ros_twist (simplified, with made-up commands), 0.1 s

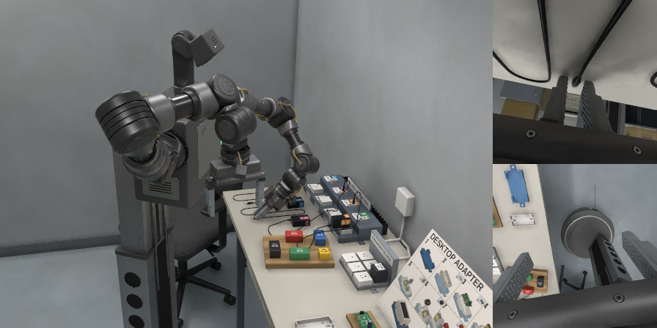R 331 -350 501, 0 0 -100, -77 -64 0, 110. L 162 406 17, -61 -37 -71, 52 -86 0, 19. Base. Camera 716 -1465 1179, -28 86 -43, 95 31 1

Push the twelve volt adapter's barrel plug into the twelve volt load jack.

right_twist: {linear: {x: 0.000, y: 0.000, z: 0.000}, angular: {x: 0.00, y: 0.00, z: 0.00}}
right_gripper: {position: 0.110}
left_twist: {linear: {x: 0.000, y: 0.003, z: -0.008}, angular: {x: 0.00, y: 0.00, z: 0.00}}
left_gripper: {position: 0.019}
cmd_vel: {linear: {x: 0.000, y: 0.000}, angular: {z: 0.00}}
